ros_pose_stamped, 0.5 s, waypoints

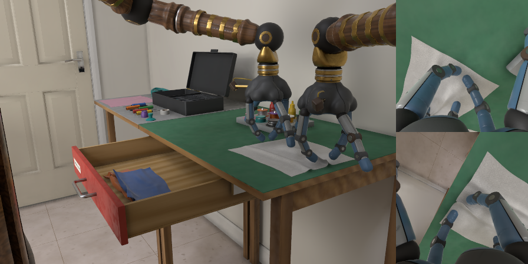R 662 -91 848, 0 0 -100, 37 93 0, 195, tips 0 -148 155, 27 0 178, 0 136 163, -27 0 179. L 693 121 849, -1 0 -100, 37 93 -1, 195, tips 0 148 155, 15 0 179, 0 -138 162, -15 0 179. Base. Camera -70 -560 1134, 58 78 -26, 80 -60 -3
right_pose: {position: {x: 0.6622, y: -0.0909, z: 0.8484}, orientation: {x: -0.190, y: -0.982, z: 0.000, w: 0.001}}
right_gripper: {position: 0.1954}
right_thumb: {thumb_x: 0.0000, thumb_y: -0.1476, thumb_z: 0.1552}
right_index: {index_x: 0.0268, index_y: -0.0003, index_z: 0.1785}
right_middle: {middle_x: 0.0002, middle_y: 0.1360, middle_z: 0.1634}
right_ring: {ring_x: -0.0273, ring_y: 0.0000, ring_z: 0.1790}
left_pose: {position: {x: 0.6927, y: 0.1211, z: 0.8486}, orientation: {x: -0.189, y: -0.982, z: 0.003, w: 0.002}}
left_gripper: {position: 0.1954}
left_thumb: {thumb_x: 0.0000, thumb_y: 0.1480, thumb_z: 0.1553}
left_index: {index_x: 0.0151, index_y: 0.0002, index_z: 0.1792}
left_middle: {middle_x: -0.0001, middle_y: -0.1382, middle_z: 0.1615}
left_ring: {ring_x: -0.0145, ring_y: 0.0000, ring_z: 0.1787}
base: {forward: 0.0000, left: 0.0000, turn_left: 0.000}

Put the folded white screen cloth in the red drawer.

right_pose: {position: {x: 0.6617, y: -0.0907, z: 0.8411}, orientation: {x: -0.190, y: -0.982, z: 0.000, w: 0.001}}
right_thumb: {thumb_x: 0.0000, thumb_y: -0.1472, thumb_z: 0.1553}
right_index: {index_x: 0.0270, index_y: -0.0003, index_z: 0.1785}
right_middle: {middle_x: 0.0002, middle_y: 0.1357, middle_z: 0.1633}
right_ring: {ring_x: -0.0271, ring_y: 0.0000, ring_z: 0.1793}
left_thumb: {thumb_x: 0.0000, thumb_y: 0.1472, thumb_z: 0.1553}
left_index: {index_x: 0.0149, index_y: 0.0002, index_z: 0.1791}
left_middle: {middle_x: -0.0001, middle_y: -0.1390, middle_z: 0.1609}
left_ring: {ring_x: -0.0144, ring_y: 0.0000, ring_z: 0.1787}
base: {forward: 0.0000, left: 0.0001, turn_left: 0.000}
